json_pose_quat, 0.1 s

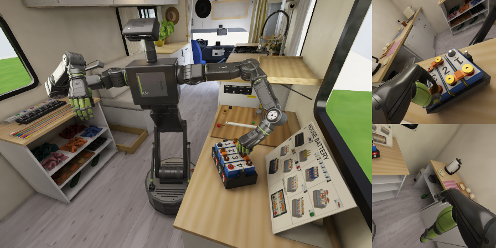R 381 -210 382, 0 -1 -100, 92 39 0, 96, tips 15 -12 123, 21 106 124, 4 106 125, -13 107 122, -28 104 102. L 388 486 133, -1 0 -100, -22 98 0, 15, tips 15 -27 124, 15 -68 126, 7 -45 67, -10 -41 60, -22 -41 54. Base. Camera 1005 282 726, -82 -10 -56, -7 100 -7
{"right": {"position": [0.381, -0.210, 0.382], "rotation": [0.003, 0.552, 0.834, -0.003], "gripper": 0.096, "thumb": [0.015, -0.012, 0.123], "index": [0.021, 0.106, 0.124], "middle": [0.004, 0.106, 0.125], "ring": [-0.013, 0.107, 0.122], "little": [-0.028, 0.104, 0.102]}, "left": {"position": [0.388, 0.486, 0.133], "rotation": [0.003, 0.110, -0.994, 0.000], "gripper": 0.015, "thumb": [0.015, -0.027, 0.124], "index": [0.015, -0.068, 0.126], "middle": [0.007, -0.045, 0.067], "ring": [-0.010, -0.041, 0.060], "little": [-0.022, -0.041, 0.054]}, "base": [0.000, 0.000, 0.000]}

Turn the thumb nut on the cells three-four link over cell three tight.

{"right": {"rotation": [0.004, 0.552, 0.834, -0.002]}, "left": {"position": [0.388, 0.485, 0.134], "gripper": 0.017, "thumb": [0.015, -0.025, 0.124], "index": [0.015, -0.070, 0.126], "middle": [0.007, -0.045, 0.069], "ring": [-0.010, -0.042, 0.061], "little": [-0.022, -0.041, 0.056]}}
